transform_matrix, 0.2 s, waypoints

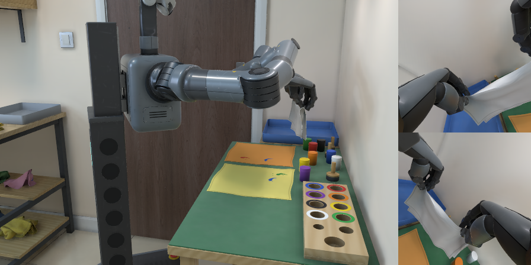R 580 -154 963, 21 7 -98, 98 -7 20, 0, tips 17 46 120, 25 58 124, 6 58 124, -13 53 121. L 653 9 960, 21 4 -98, -95 25 -19, 0, tips 15 -45 120, 24 -57 124, 6 -58 124, -13 -53 121. Base. Camera -177 -1297 1220, 29 92 -26, 95 -30 -1
right matrix: 0.059 0.976 0.208 0.580 0.995 -0.075 0.070 -0.154 0.084 0.203 -0.976 0.963; gripper: 0.000; thumb: 0.017 0.046 0.120; index: 0.025 0.058 0.124; middle: 0.006 0.058 0.124; ring: -0.013 0.053 0.121
left matrix: -0.237 -0.949 0.207 0.653 -0.967 0.250 0.040 0.009 -0.090 -0.191 -0.977 0.960; gripper: 0.000; thumb: 0.015 -0.045 0.120; index: 0.024 -0.057 0.124; middle: 0.006 -0.058 0.124; ring: -0.013 -0.053 0.121
base: 0.000 0.000 0.000

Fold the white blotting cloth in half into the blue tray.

right matrix: 0.059 0.976 0.211 0.579 0.995 -0.075 0.069 -0.153 0.083 0.206 -0.975 0.964; gripper: 0.001; thumb: 0.022 0.074 0.103; index: 0.023 0.036 0.114; middle: 0.006 0.048 0.119
left matrix: -0.237 -0.948 0.210 0.652 -0.967 0.251 0.039 0.010 -0.089 -0.194 -0.977 0.962; thumb: 0.023 -0.075 0.102; index: 0.023 -0.036 0.114; middle: 0.006 -0.047 0.119; ring: -0.013 -0.052 0.121
base: 0.014 0.000 -0.027
